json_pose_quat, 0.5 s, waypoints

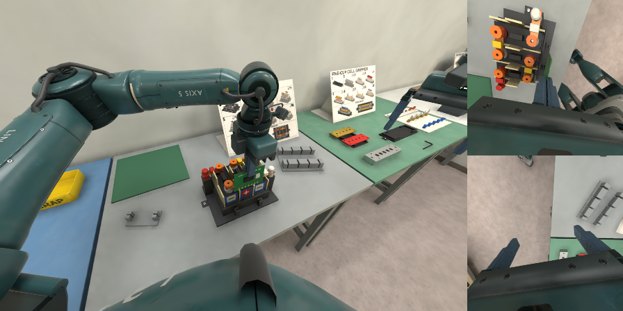R 451 -388 297, -1 -1 -100, 71 70 -1, 110. L 391 -6 204, -1 -1 -100, -87 -50 1, 1. Base. Camera 113 8 495, 75 8 -66, 10 -99 0
{"right": {"position": [0.451, -0.388, 0.297], "rotation": [0.002, -0.387, -0.922, 0.004], "gripper": 0.110}, "left": {"position": [0.391, -0.006, 0.204], "rotation": [0.004, 0.865, -0.502, -0.001], "gripper": 0.001}, "base": [0.000, 0.000, 0.000]}

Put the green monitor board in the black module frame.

{"right": {"position": [0.451, -0.387, 0.297]}, "left": {"position": [0.394, -0.014, 0.135], "rotation": [0.007, 0.866, -0.500, 0.001], "gripper": 0.000}}
